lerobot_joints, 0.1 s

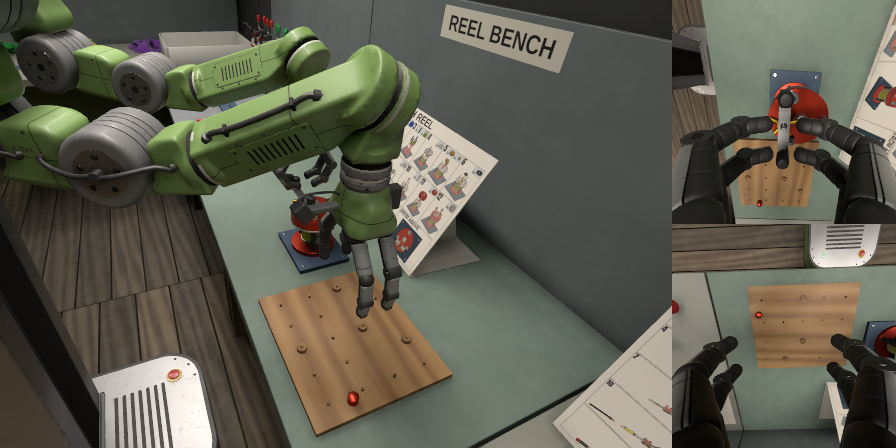R joints 29 -15 88 42 115 154 -4, 448 -402 212, 0 0 -100, 1 100 0, 104, tips 18 -60 147, 18 61 147, -18 60 147, -18 -60 147. L joints -34 10 60 41 124 143 -21, 497 -80 175, 0 0 -100, 100 3 0, 22, tips 18 19 130, 18 -19 131, -18 -19 131, -18 19 131. Torso joints 779. Base. Camera 229 -758 588, 38 73 -57, 90 -43 6
{"right_j1.pos": 29.2, "right_j2.pos": -15.4, "right_j3.pos": 88.3, "right_j4.pos": 42.3, "right_j5.pos": 114.9, "right_j6.pos": 153.9, "right_j7.pos": -3.7, "right_grip.pos": 83, "right_thumb_x.pos": 18.5, "right_thumb_y.pos": -59.7, "right_thumb_z.pos": 147.0, "right_index_x.pos": 18.4, "right_index_y.pos": 60.6, "right_index_z.pos": 146.8, "right_middle_x.pos": -18.4, "right_middle_y.pos": 60.1, "right_middle_z.pos": 146.9, "right_ring_x.pos": -18.4, "right_ring_y.pos": -59.9, "right_ring_z.pos": 146.9, "left_j1.pos": -33.8, "left_j2.pos": 9.8, "left_j3.pos": 60.0, "left_j4.pos": 40.6, "left_j5.pos": 124.0, "left_j6.pos": 142.5, "left_j7.pos": -20.5, "left_grip.pos": 18, "left_thumb_x.pos": 18.1, "left_thumb_y.pos": 19.1, "left_thumb_z.pos": 130.4, "left_index_x.pos": 18.4, "left_index_y.pos": -19.1, "left_index_z.pos": 130.7, "left_middle_x.pos": -18.4, "left_middle_y.pos": -18.8, "left_middle_z.pos": 130.6, "left_ring_x.pos": -18.4, "left_ring_y.pos": 18.8, "left_ring_z.pos": 130.9, "t1.pos": 778.6, "forward.pos": 0.0, "left.pos": 0.0, "turn_left.pos": 0.0}

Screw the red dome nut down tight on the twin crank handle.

{"right_j1.pos": 29.4, "right_j2.pos": -14.8, "right_j3.pos": 86.7, "right_j4.pos": 43.0, "right_j5.pos": 115.4, "right_j6.pos": 153.4, "right_j7.pos": -2.5, "right_grip.pos": 71, "right_thumb_x.pos": 18.7, "right_thumb_y.pos": -55.8, "right_thumb_z.pos": 146.9, "right_index_x.pos": 18.4, "right_index_y.pos": 48.6, "right_index_z.pos": 146.8, "right_middle_x.pos": -18.4, "right_middle_y.pos": 49.1, "right_middle_z.pos": 146.9, "right_ring_x.pos": -18.4, "right_ring_y.pos": -48.9, "right_ring_z.pos": 146.9, "left_j1.pos": -30.4, "left_j2.pos": 3.1, "left_j3.pos": 69.7, "left_j4.pos": 40.7, "left_j5.pos": 118.3, "left_j6.pos": 149.7, "left_j7.pos": -23.1, "left_grip.pos": 17, "left_thumb_x.pos": 18.1, "left_thumb_y.pos": 19.5, "left_thumb_z.pos": 130.4, "left_index_x.pos": 18.4, "left_index_y.pos": -18.6, "left_index_z.pos": 130.6, "left_middle_x.pos": -18.4, "left_middle_y.pos": -18.9, "left_middle_z.pos": 130.5, "left_ring_x.pos": -18.4, "left_ring_y.pos": 18.9, "left_ring_z.pos": 130.8, "t1.pos": 778.5, "forward.pos": 0.0, "left.pos": 0.0, "turn_left.pos": 0.0}
